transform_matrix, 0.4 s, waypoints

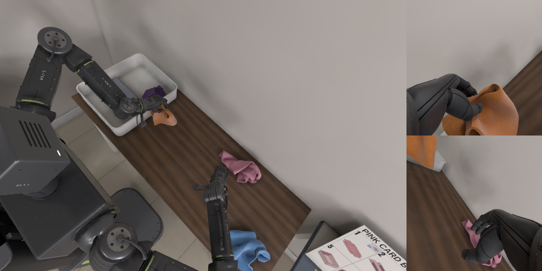R 494 -238 931, 15 7 -99, 90 41 17, 40, tips 12 13 104, 18 65 105, 3 65 105, -11 65 102, -24 68 92. L 513 139 1010, 40 -4 -92, -91 9 -40, 8, tips 15 -32 102, 18 -53 105, 3 -53 104, -11 -50 103, -23 -50 92. Base. Camera 188 -304 1828, 40 24 -89, 70 -70 13
right matrix: -0.412 0.898 0.155 0.494 0.911 0.405 0.072 -0.238 0.002 0.171 -0.985 0.931; gripper: 0.040; thumb: 0.012 0.013 0.104; index: 0.018 0.065 0.105; middle: 0.003 0.065 0.105; ring: -0.011 0.065 0.102; little: -0.024 0.068 0.092
left matrix: -0.098 -0.913 0.396 0.513 -0.995 0.089 -0.040 0.139 0.001 -0.398 -0.917 1.010; gripper: 0.008; thumb: 0.015 -0.032 0.102; index: 0.018 -0.053 0.105; middle: 0.003 -0.053 0.104; ring: -0.011 -0.050 0.103; little: -0.023 -0.050 0.092
base: 0.000 0.000 0.000

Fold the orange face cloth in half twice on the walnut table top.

right matrix: -0.411 0.898 0.155 0.494 0.912 0.405 0.072 -0.238 0.002 0.171 -0.985 0.930; ring: -0.011 0.066 0.103; little: -0.023 0.067 0.091
left matrix: -0.145 -0.882 0.449 0.516 -0.989 0.129 -0.067 0.211 0.001 -0.454 -0.891 1.035; gripper: 0.000; thumb: 0.014 -0.040 0.100; index: 0.018 -0.047 0.103; middle: 0.003 -0.050 0.104; ring: -0.011 -0.049 0.102
